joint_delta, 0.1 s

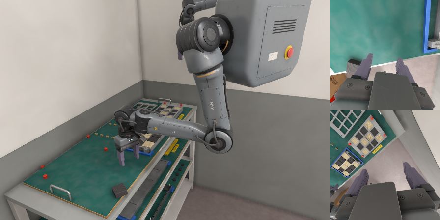R joints 121 22 -123 84 -73 30 149, 560 -173 399, 0 0 -100, 0 -100 0, 94. L joints -16 -12 35 121 0 -99 -31, 266 410 80, 3 1 -100, 10 -100 -1, 63. Torso joints 536. Base. Camera -454 726 656, 74 -53 -41, -59 -81 -3

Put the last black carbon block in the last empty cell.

R499499500500500500500500 L510494575496547493337500 B500500500
